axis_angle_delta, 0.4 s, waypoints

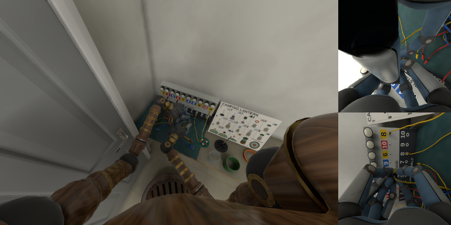R 539 -234 176, 70 -69 -21, 39 60 -70, 21, tips 0 -22 177, 20 0 177, 0 19 177, -19 1 175. L 574 -249 182, -14 -73 -67, -32 67 -67, 0, tips 0 10 181, 8 -3 183, -3 -8 183, -10 2 184. Base. Head -10 54. Camera 106 -14 946, 57 -11 -81, -18 -98 0

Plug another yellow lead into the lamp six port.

right position: 0.0 -0.3 -0.1; rotation: -0.84 -0.46 0.29 0.2; gripper: 1.8; thumb: 0.0 0.3 0.2; index: 0.1 0.0 0.2; middle: 0.0 -0.2 0.2; ring: 0.0 -0.1 0.3
left position: -0.1 0.1 0.2; rotation: -0.42 0.55 -0.72 0.1; gripper: 0.0; thumb: 0.0 -3.8 -2.9; index: -5.5 0.3 -4.6; middle: 0.3 5.6 -4.5; ring: 5.7 -0.2 -4.7
base: 0.0 0.0 0.0
head: 0.0 -0.1
